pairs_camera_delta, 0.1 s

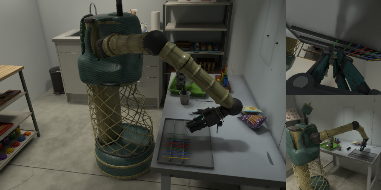R 255 165 1223, -78 47 41, -19 45 -87, 11. Base. Camera 778, -4 -89 -45

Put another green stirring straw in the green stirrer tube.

position x=-7 y=+10 z=+7
